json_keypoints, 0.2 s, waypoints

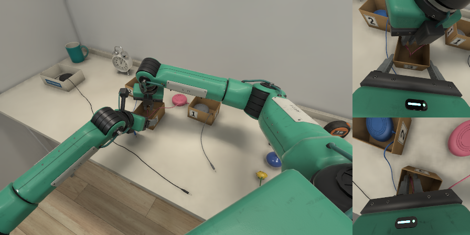R 694 -214 816, 27 1 -96, -46 -88 -14, 13. L 635 -169 824, 47 -61 -64, -79 -61 0, 88. Camera 127 -40 1351, 61 -33 -72, -48 -88 0
{"right": {"points": [660.6, -214.8, 931.3, 701.2, -199.7, 818.2, 686.0, -228.6, 813.7]}, "left": {"points": [578.1, -95.8, 900.5, 591.7, -202.1, 824.2, 677.3, -136.4, 824.1]}}

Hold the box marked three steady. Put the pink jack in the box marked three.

{"right": {"points": [657.2, -220.7, 975.0, 697.6, -205.4, 861.9, 682.6, -234.3, 857.4]}, "left": {"points": [578.0, -95.5, 900.4, 593.5, -200.3, 824.1, 675.1, -137.7, 824.0]}}
